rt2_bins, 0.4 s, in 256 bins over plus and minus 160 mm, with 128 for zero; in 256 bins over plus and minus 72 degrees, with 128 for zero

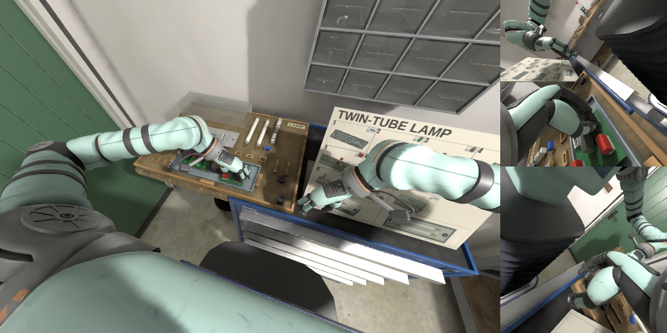R 283 -78 1060, 1 0 -100, -34 94 0, 37, tips 13 15 104, 20 64 106, 5 64 105. L 336 154 1023, 12 -9 -99, 1 100 -9, 14, tips 11 -25 104, 20 -51 105, 5 -52 105. Base. Head 18 52. Camera 80 24 1472, 56 19 -81, 31 -95 -1

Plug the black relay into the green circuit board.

0 128 128 128 128 128 128 138 128 128 128 128 128 128 128 128 128 128 128 128 128 128 128 255 129 128 128 128 128 128 128 128 128 128 128 128 128 128
